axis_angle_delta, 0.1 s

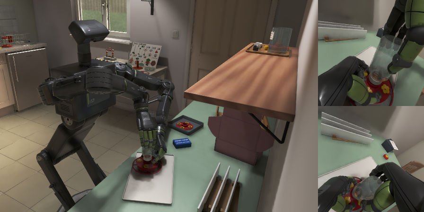R 418 -18 142, 0 0 -100, 80 -60 0, 65, tips 15 8 124, 21 88 126, 4 88 126, -13 81 122, -28 85 110. L 416 -11 42, -23 -77 -59, -96 29 -1, 36, tips 17 -12 124, 15 -82 125, 6 -43 74, -10 -40 66, -22 -39 59. Base. Camera 945 -851 741, -46 80 -39, 86 51 4

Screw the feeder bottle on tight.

right position: 0.0 -0.1 0.0; rotation: 0.01 -0.01 1.00 25.4; gripper: 7.2; thumb: 0.0 -0.4 0.0; index: 0.0 0.2 0.0; middle: 0.0 0.1 0.0; ring: 0.0 0.9 0.0; little: 0.0 0.6 -0.1
left position: -0.1 0.2 -1.7; rotation: 0.93 0.30 0.21 1.8; gripper: 3.6; thumb: -1.3 -0.1 -0.2; index: -0.4 -0.1 0.0; middle: 0.0 0.0 0.0; ring: 0.0 0.0 0.0; little: 0.0 0.0 0.0
base: 0.0 0.0 0.0
